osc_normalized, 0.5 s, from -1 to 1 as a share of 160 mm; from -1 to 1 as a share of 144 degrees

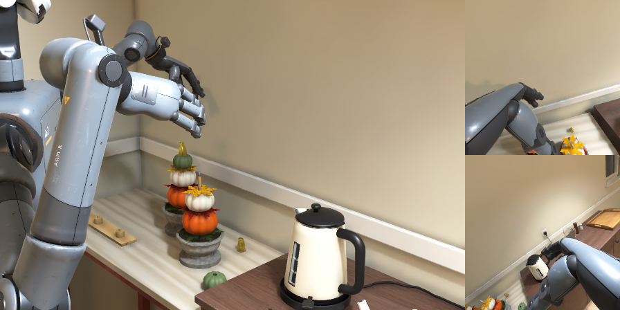R 360 -201 622, 12 84 -53, 97 -20 -10, 96, tips 17 -13 122, 29 106 123, 6 107 125, -18 107 121. L 425 471 512, 24 -24 -94, -69 -72 1, 96, tips 16 12 122, 29 -106 123, 6 -100 125, -13 -40 67. Base. Camera 355 -1151 833, 12 95 -29, 99 -13 1

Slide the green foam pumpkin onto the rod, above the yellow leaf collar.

[0.000, 0.000, 0.000, 0.000, 0.000, 0.000, -1.00, 0.000, 0.000, 0.000, 0.000, 0.000, 0.000, 0.000, 0.000, 0.000, 0.000, 0.000, 0.000, 0.161, 0.027, -0.075, 0.000, 0.000, -0.007, -0.92, -0.001, -0.022, 0.004, 0.002, 0.039, 0.006, 0.000, 0.021, 0.007, 0.000, 0.000, 0.000, 0.000, 0.000, 0.000]
